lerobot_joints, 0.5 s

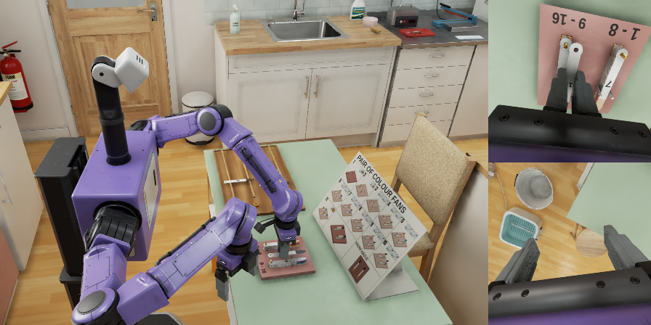R joints 152 78 48 125 -27 -123 129, 383 -317 1052, 0 0 -100, 68 74 0, 94. L joints 121 -15 31 70 -7 -64 69, 534 -35 866, 0 0 -100, -15 99 0, 13. Torso joints 715. Base. Camera 372 -1056 1910, 3 83 -56, 100 -3 1
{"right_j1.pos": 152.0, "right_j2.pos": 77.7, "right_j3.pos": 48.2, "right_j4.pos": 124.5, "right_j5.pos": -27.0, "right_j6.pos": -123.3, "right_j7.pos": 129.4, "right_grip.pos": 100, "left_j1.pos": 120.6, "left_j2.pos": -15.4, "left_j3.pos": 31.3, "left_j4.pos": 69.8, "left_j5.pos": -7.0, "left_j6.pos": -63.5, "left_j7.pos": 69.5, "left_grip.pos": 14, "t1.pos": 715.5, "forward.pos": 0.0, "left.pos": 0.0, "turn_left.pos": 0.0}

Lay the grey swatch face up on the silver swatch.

{"right_j1.pos": 152.0, "right_j2.pos": 77.6, "right_j3.pos": 48.2, "right_j4.pos": 124.5, "right_j5.pos": -27.0, "right_j6.pos": -123.3, "right_j7.pos": 129.4, "right_grip.pos": 100, "left_j1.pos": 115.6, "left_j2.pos": -14.5, "left_j3.pos": 35.3, "left_j4.pos": 65.9, "left_j5.pos": -13.4, "left_j6.pos": -65.9, "left_j7.pos": 73.9, "left_grip.pos": 0, "t1.pos": 715.1, "forward.pos": 0.1, "left.pos": -0.1, "turn_left.pos": 0.0}
